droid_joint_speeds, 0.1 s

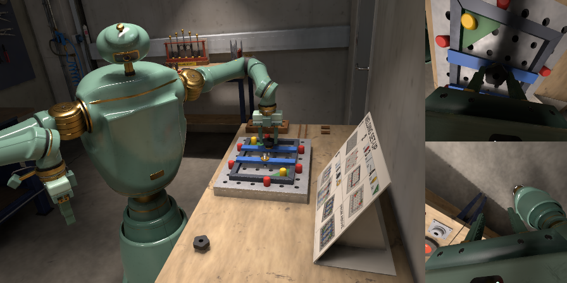R joints 88 84 -66 131 -126 122 96, 365 -359 172, 1 0 -100, -100 1 -1, 50. L joints 62 95 -58 130 119 -100 -164, 347 412 103, 0 0 -100, 77 64 0, 46. Torso joints 255. Base. Camera 1194 -438 674, -75 51 -42, 60 79 -10

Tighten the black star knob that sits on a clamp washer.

[0.00, 0.00, 0.00, 0.00, 0.00, 0.00, 0.00, 0.55, -0.01, -0.05, 0.02, -0.01, 0.03, -0.11, 0.04, 0.44, 0.000, 0.000, 0.000, 0.00]
